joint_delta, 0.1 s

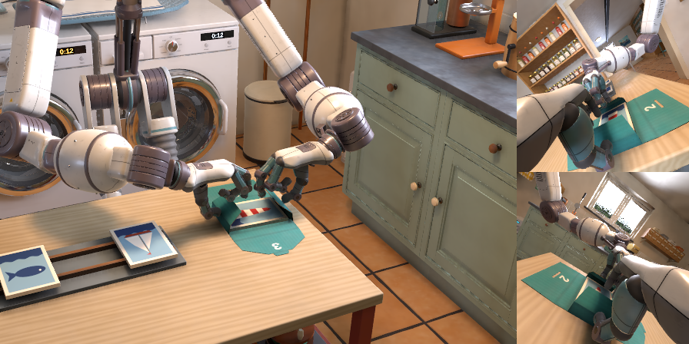R joints 44 20 -34 91 86 -69 -63, 628 64 42, -1 45 -89, -2 89 45, 35, tips 22 20 140, 23 96 141, 8 54 93. L joints 34 31 -14 92 93 -77 -69, 636 169 44, 6 -44 -90, -13 89 -44, 35, tips 23 -20 140, 23 -96 142, 8 -54 93. Torso joints 522. Base. Camera 2025 -499 937, -80 36 -47, 39 92 4

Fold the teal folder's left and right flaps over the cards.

R497511508503510494494511t499492512i498507512m500500500 L497509509494510492491511t498508512i498494512m500500501 B500500500
